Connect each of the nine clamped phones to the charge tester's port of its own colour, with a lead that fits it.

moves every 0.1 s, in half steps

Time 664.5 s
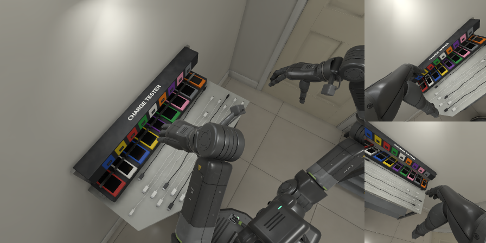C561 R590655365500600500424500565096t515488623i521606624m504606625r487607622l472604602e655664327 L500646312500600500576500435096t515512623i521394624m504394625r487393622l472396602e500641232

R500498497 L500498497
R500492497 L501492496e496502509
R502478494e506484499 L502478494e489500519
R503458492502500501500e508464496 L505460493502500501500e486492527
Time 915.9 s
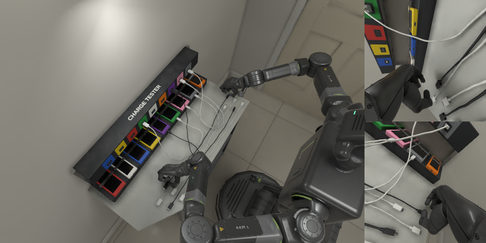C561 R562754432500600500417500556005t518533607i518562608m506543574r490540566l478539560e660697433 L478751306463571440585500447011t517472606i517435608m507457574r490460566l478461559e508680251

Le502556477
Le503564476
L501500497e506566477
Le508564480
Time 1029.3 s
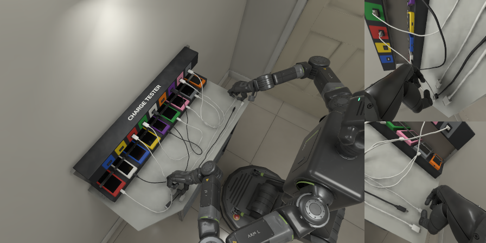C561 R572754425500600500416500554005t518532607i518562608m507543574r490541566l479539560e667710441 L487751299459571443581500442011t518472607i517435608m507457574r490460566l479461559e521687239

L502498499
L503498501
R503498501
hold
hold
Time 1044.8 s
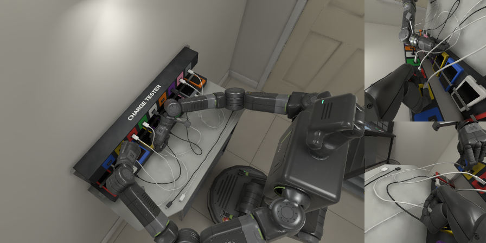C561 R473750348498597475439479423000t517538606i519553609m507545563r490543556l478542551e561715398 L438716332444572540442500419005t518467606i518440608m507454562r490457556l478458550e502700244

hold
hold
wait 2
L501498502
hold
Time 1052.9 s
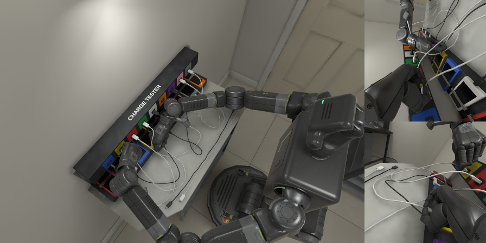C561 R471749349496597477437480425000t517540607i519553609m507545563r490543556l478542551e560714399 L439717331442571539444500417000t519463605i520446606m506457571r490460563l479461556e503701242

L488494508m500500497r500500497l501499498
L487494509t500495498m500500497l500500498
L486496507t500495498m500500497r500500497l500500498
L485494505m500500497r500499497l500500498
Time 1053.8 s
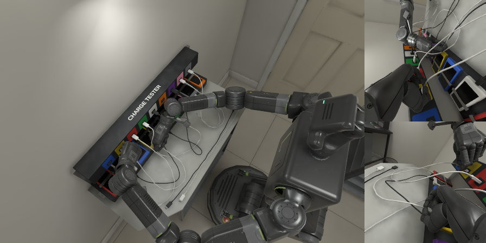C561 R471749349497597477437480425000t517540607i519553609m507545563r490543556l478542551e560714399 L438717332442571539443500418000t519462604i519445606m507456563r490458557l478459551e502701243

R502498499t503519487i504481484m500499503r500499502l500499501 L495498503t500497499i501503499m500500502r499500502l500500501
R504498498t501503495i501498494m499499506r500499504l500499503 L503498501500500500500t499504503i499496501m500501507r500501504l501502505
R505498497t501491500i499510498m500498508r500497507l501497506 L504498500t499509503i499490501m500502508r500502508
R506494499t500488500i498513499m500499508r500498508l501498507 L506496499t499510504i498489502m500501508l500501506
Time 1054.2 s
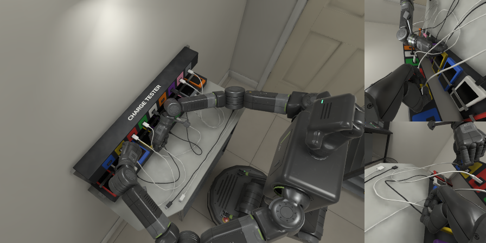C561 R471749349497597476437480425000t518537605i519557606m506543569r490541561l478539555e560714399 L438717332442571540443500418002t519465605i518439607m507457570r490460562l479461556e502701243

R508482498t500487502i498513501m500498504l501499505 L506486499t498511503i498490501m500500505l500500504
R514468497t500494501i499505501m500501504r500500502 L511472495t498508501i499497500r500500502
R528454488t500499500r500500501l500500501 L527468482t499502499r500500502
R545448482 L545474468t500498499i500502500
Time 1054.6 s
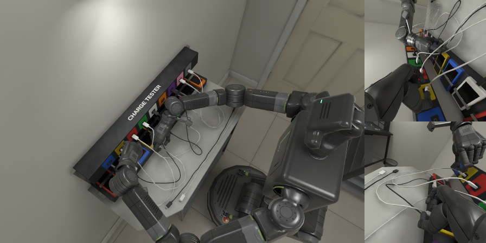C561 R474743347497597476437480425012t518528607i517566608m507544574r490540565l478539559e561714402 L441713330442571539444500417013t517474607i517434607m507457574r490460566l479461559e503700241

R562446471i500499500 L562488453e527494433
R572446466 L570496447
R571450467 L566502449
R562460471 L558504455
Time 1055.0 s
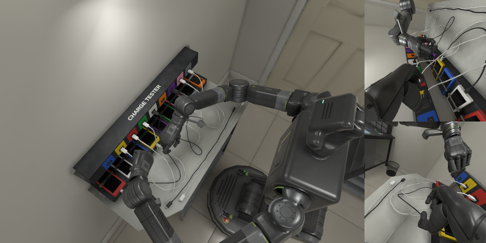C561 R487734341496597477437480425011t518528606i517565608m507544574r490540566l478539559e566713409 L453713320442571539444499417011t517472607i517435608m507457574r490460566l479461559e509699227

R546468479 L542502468
R533478486500500500500 L529502478
R521486492 L518500491
hold
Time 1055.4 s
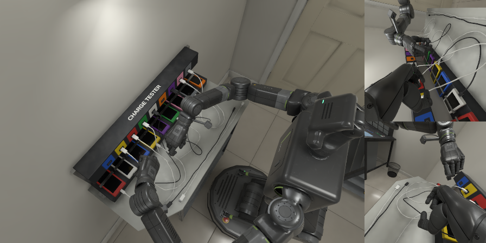C561 R492730338496597477437480425011t518528606i517565608m507544574r490540566l478539559e567713411 L458713316442571539444500417011t517472607i517435608m507457574r490460566l479461559e513699220

L504496500
hold
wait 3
L502496499
hold
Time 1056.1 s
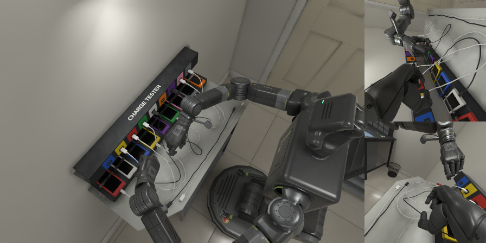C561 R492730338497597477437480425011t518528606i517565608m507544574r490540566l478539559e567713411 L458713316442571539443500418011t517472607i517435608m507457574r490460566l479461559e514699220

hold
hold
B499499500
B493494500
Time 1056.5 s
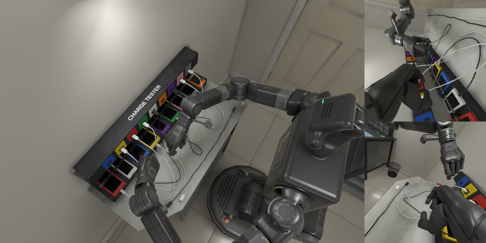C561 R492730338497597477437480425011t518528606i517565608m507544574r490540566l478539559e568713411 L457713315442571539443500418011t517472607i517435608m507457574r490460566l479461559e514699220

L505496502 B482484500
B470473500
B462466499
B458462499
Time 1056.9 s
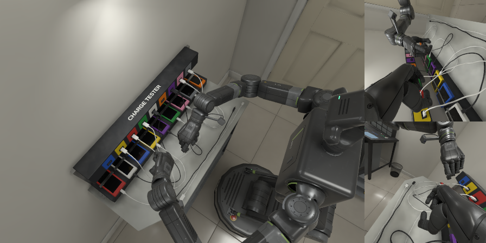C561 R509730343496597477437480425011t518528606i517565608m507544574r490540566l478539559e582713416 L475713320442571540443500418011t517472607i517435608m507457574r490460566l479461559e527699223

B461465499
B468471500
B480482500
hold
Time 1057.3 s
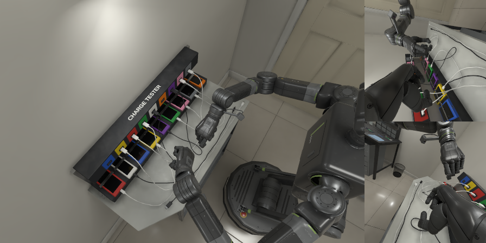C561 R525730347496597477437479425011t518528606i517565608m507544574r490540566l478539559e599713420 L491712325442571539443499418011t517471607i517435608m507457574r490460566l479461559e545699228

hold
hold
hold
hold
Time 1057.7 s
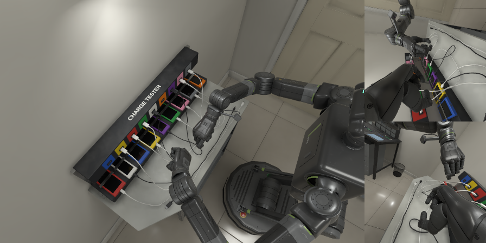C561 R522731346497597477437480425011t518528606i517565608m507544574r490540566l478539559e599713420 L488714324442572540443500418011t517472607i517435608m507457574r490460566l479461559e544699228

hold
hold
hold
hold
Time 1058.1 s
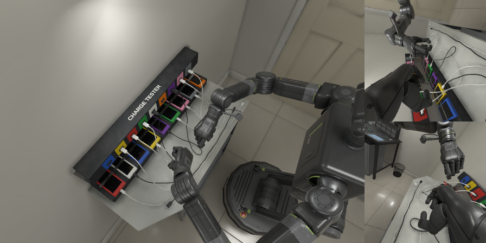C561 R523730347497597477437480425011t518528606i517565608m507544574r490540566l478539559e599713420 L489713324442571540443500418011t517471607i517435608m507457574r490460566l479461559e545699228

hold
hold
R513496512500506500500t500501500i500499500 L504502496500494500500
R521496523502514499500 L501510488500486500500
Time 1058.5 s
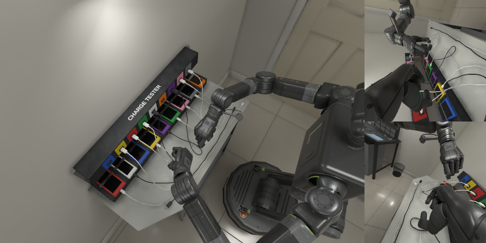C561 R524730347496597477436480426011t518528606i517565608m507544574r490540566l478539559e599713420 L489713324442571539444500417011t517471607i517435608m507457574r490460566l479461559e545699228

R532496540503524496500t500507497i501493497m500500498r500500499l501501499 L500522478500474500500
R539496550504532496500t500502500i500498500m499500500r500500501l501500500 L500528473500468500500
R546496560504536496500t500505498i501495498m500500499r500501500 L500532469498462501500
R550496562504538496500t501512495i502489495m500500498r500501498l500500498 L499532467499460503500
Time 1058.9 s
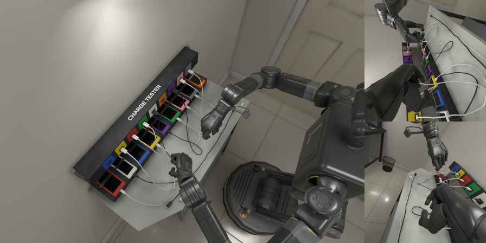C561 R531730357494598481421484441004t518533605i518560606m506544573r490540566l479539559e607713429 L488719318435572525464499407011t517472607i517435608m507457574r490460566l479461559e549698222

R550494567505540493500t500499500i500499500m500500501r500501500l500500501 L498534465501458502500
R549494565505542493500t501505499i501495499m500500499r500500499l500501499 L498536465500458500500
R549494565505542493500t499493504i498507504m500500502r500500502l500500502 L496536466500460500500
R549496565506540495500i499505502 L496536466500458500500
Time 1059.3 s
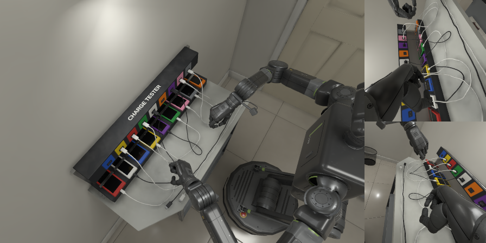C561 R540729370494599485407489464000t518536605i519558606m506544573r490541566l479539559e616712437 L487727310430571506490499400011t517471607i517435608m507457574r490460566l479461559e554697217

R550494567506540495500 L495536464501458502500
R549494565506540495500t500498501 L496534466500458500500
R550496564505540493500 L495534464500458500500
R549500565505540493500 L495534464500458500500
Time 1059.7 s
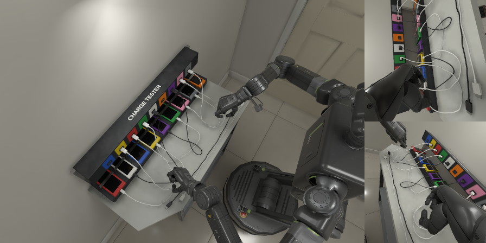C561 R549729382494599490401493489005t517533607i518561608m507544574r490541566l478539560e625711444 L485734303431571487517500402011t517471607i517435608m507457574r490460566l479461559e556698216

R549506565505540493500 L495536464499458503500
R549512565506540495500e548490525 L494536467499458503500
R549524565506540495500e551494521 L494534467500458500500
R549536565506540495500e555500519 L494534465500458500500
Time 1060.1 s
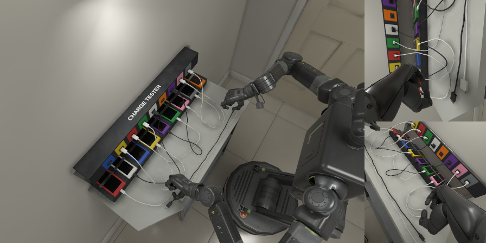C561 R557731393495600495401496512005t518533607i518561608m507544574r490541566l478539560e635709448 L484740296436571471540500408011t517471607i517435608m507457574r490460566l479461559e556702216

R548556563504540494500 L493534463500458500500
R545572562504540494500 L494536465499458503500
R540582556504534496500 L493532468498460501500
R534580545504528496500 L494530471498466501500
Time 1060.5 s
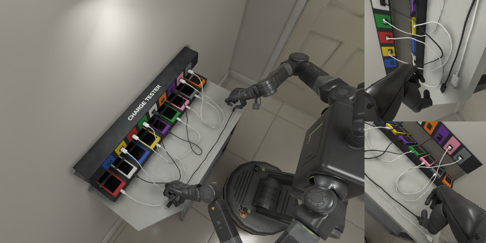C561 R566746406498600498408499539005t518533607i518561608m507544574r490541566l478539560e646713450 L483748288447571453566500425011t517471607i517435608m507457574r490460566l479461559e555707219

R526566534504520496500 L494522476500474500500
R519546524503514496500 L498516483500480500500
R509524513502508499500 L498508492e494500505
R504510504 L501502497e496498504
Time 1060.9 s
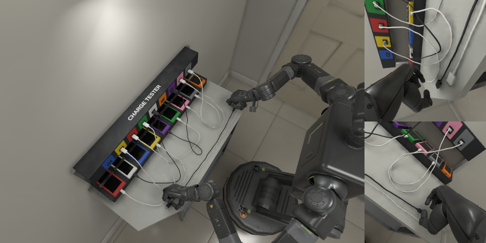C561 R569754410500600500412500547005t518533607i518561608m507544574r490541566l478539560e651716450 L482751285452571448574500432011t517471607i517435608m507457574r490460566l479461559e554710221

Le498496501
hold
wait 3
R498500501
hold
